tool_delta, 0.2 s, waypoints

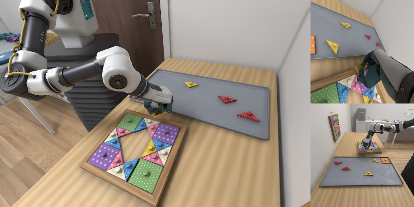R -22 371 384, -1 100 0, 94 0 35, 3, tips 18 33 106, 19 58 108, 6 43 69, -10 41 62, -21 40 56. Base. Camera 440, -7 65 76, 99 11 0

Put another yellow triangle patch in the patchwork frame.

R504495495499499500498t500501499i500498499m500500501r500500500l501500500 B459515491
